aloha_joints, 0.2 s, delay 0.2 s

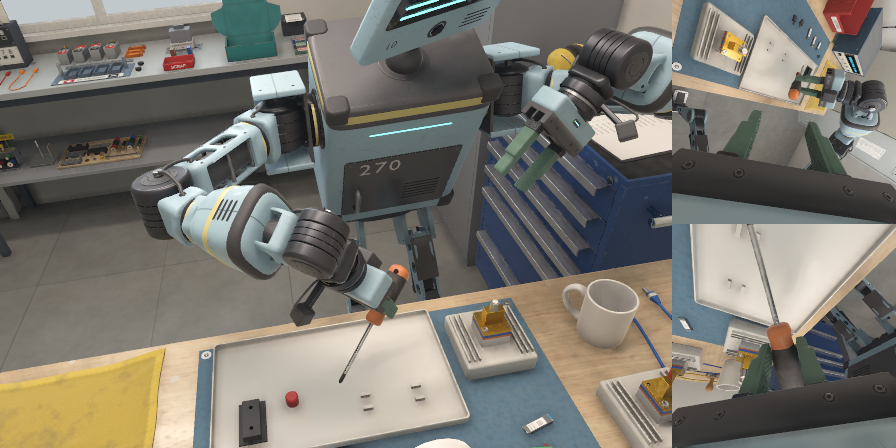R joints 121 43 -85 92 -60 86 -78, 502 -159 147, -21 44 -87, -80 -59 -10, 30. L joints 127 45 -67 113 -67 69 -93, 448 69 310, 16 -70 -70, 16 -68 71, 55. Torso joints 411. Base. Camera 1041 -293 740, -78 11 -61, 20 98 -7
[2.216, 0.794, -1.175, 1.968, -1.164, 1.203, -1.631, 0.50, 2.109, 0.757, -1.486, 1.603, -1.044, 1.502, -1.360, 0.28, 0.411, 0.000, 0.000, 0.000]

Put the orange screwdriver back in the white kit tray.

[2.264, 0.981, -1.088, 1.999, -0.992, 1.335, -1.711, 0.50, 2.127, 0.793, -1.544, 1.668, -1.221, 1.592, -1.715, 0.13, 0.412, 0.000, 0.000, 0.000]
